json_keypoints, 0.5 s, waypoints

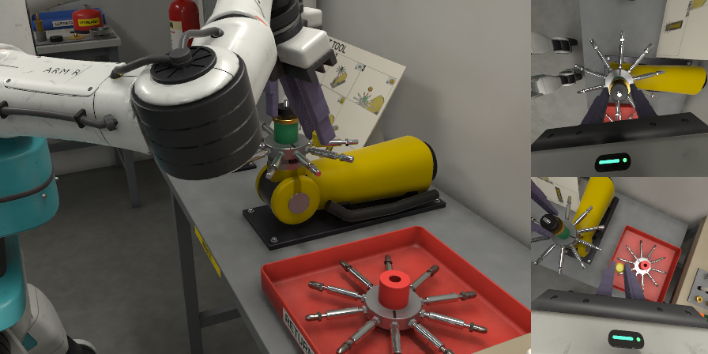R 497 -222 284, 40 8 -91, 21 -98 0, 20. L 550 -11 250, 0 0 -100, 99 16 0, 50. Camera 117 -881 581, 37 82 -44, 91 -42 -3
{"right": {"points": [449.1, -232.0, 393.0, 492.8, -202.4, 283.5, 501.4, -241.8, 283.6]}, "left": {"points": [549.6, -10.7, 370.5, 584.2, -5.3, 250.5, 515.2, -16.2, 250.5]}}

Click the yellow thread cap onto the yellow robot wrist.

{"right": {"points": [449.0, -232.0, 393.1, 495.0, -212.3, 283.5, 499.2, -231.9, 283.6]}, "left": {"points": [549.4, -10.7, 370.5, 559.9, -9.2, 250.5, 539.0, -12.4, 250.5]}}
